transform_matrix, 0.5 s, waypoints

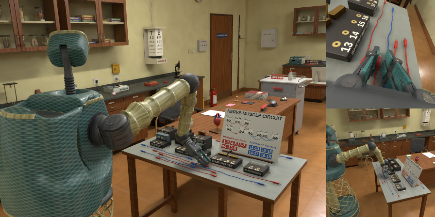R 732 -404 32, -19 -79 -59, -97 24 -1, 18. Base. Camera -900 -942 817, 87 44 -24, 44 -90 -4
matrix: -0.148 -0.970 -0.193 0.732 -0.567 0.243 -0.787 -0.404 0.810 -0.007 -0.586 0.032; gripper: 0.018
base: 0.000 0.000 0.000

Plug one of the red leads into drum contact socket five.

matrix: -0.150 -0.970 -0.193 0.731 -0.567 0.244 -0.787 -0.404 0.810 -0.008 -0.587 0.030; gripper: 0.000
